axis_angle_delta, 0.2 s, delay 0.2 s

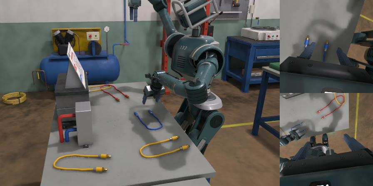R 347 -231 1368, 0 0 -100, 0 -100 0, 110. L 312 82 937, 8 -50 -86, -99 -15 0, 72. Base. Camera 688 1404 1517, -21 -91 -36, -97 23 1

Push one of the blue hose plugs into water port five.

right position: 0.0 0.0 0.0
left position: 0.0 0.0 -0.9; rotation: 0.81 -0.57 0.11 0.1; gripper: 3.6
base: 0.0 0.0 0.0
